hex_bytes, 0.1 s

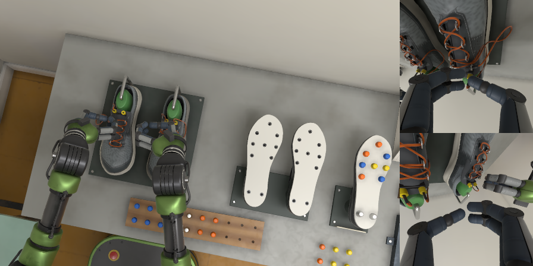R -169 1259 192, -60 55 58, -80 -42 -43, 3, tips 0 -10 130, 12 10 130, -12 9 131. L -289 1318 218, 49 76 42, -80 20 57, 3, tips 0 11 129, 12 -10 131, -12 -9 130. Base. Camera 1452, -1 99 13, 100 1 0

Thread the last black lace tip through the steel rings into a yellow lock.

800800800800800800F9C8008008008008008008008008007F880482F7D384A8CBF8E800800800800800800800800800800800800
